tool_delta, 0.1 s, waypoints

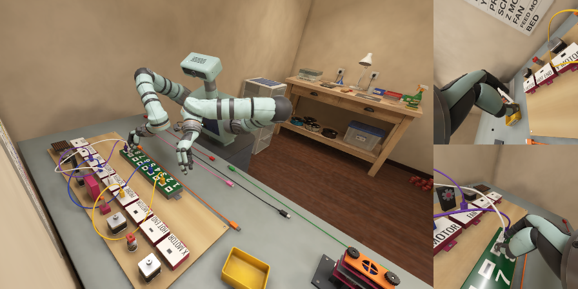R -323 504 729, -30 90 -31, -73 -1 68, 3, tips 16 28 104, 13 50 106, 6 38 53. L -45 386 482, 25 90 -35, 29 28 92, 18, tips 13 -18 104, 13 -60 106, 6 -37 62. Base. Camera 565, 6 51 86, 99 -12 0

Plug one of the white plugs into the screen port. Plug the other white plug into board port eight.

R498500502500494500497t501530484i507468481m500500500 L500499500499500500501t500501500i499500500m500500499 B501500500
